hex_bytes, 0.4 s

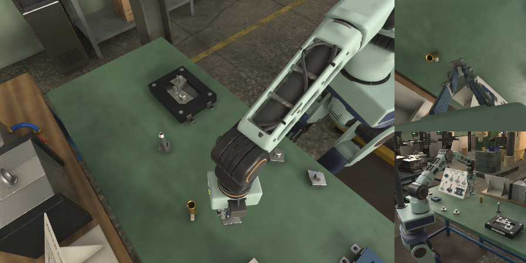R 44 608 177, -1 100 -1, 99 1 10, 17. Base. Camera 736, -5 82 57, 100 6 0

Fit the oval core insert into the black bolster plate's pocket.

8DB7EE7837F37F96F2F00800800800
